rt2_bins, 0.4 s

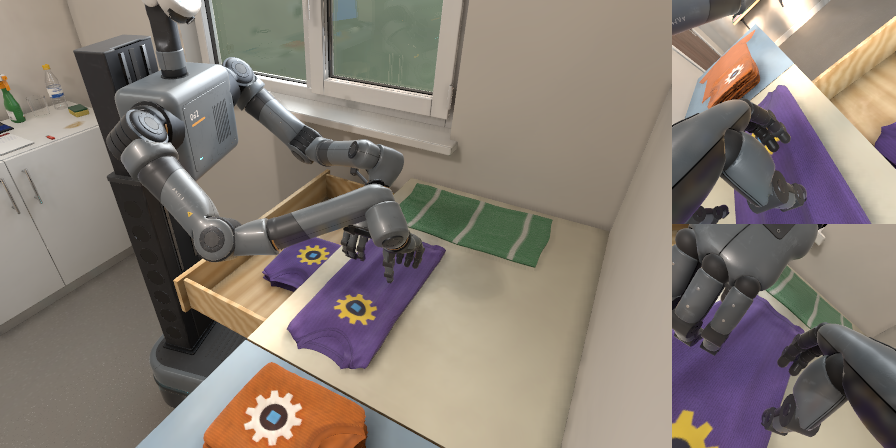R 661 -145 224, 0 1 -100, 26 96 1, 54, tips 17 12 123, 27 82 124, 6 82 125, -16 82 121. L 550 -82 224, 0 1 -100, 26 96 1, 53, tips 17 -12 123, 27 -82 124, 6 -82 124, -16 -82 121. Base. Camera 765 -951 911, -25 78 -57, 96 29 -2

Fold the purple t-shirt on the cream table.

0 127 121 128 128 128 125 113 128 128 128 128 128 128 128 128 128 128 128 128 127 122 128 127 127 125 113 128 128 128 128 128 128 128 128 128 128 128 128 128 128 128
